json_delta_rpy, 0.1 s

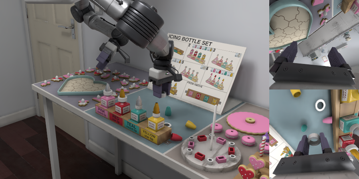R 403 -112 117, 0 0 -100, -74 -68 0, 34. L 114 180 140, -50 -59 -64, 19 -79 59, 94. Base. Camera 363 -1196 570, -6 92 -38, 100 6 0

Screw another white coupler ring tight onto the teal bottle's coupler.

{"right": {"position": {"x": 4.1, "y": -5.1, "z": 12.1}, "rotation": {"roll": 0.0, "pitch": 0.0, "yaw": 11.6}, "grip": 0.28}}
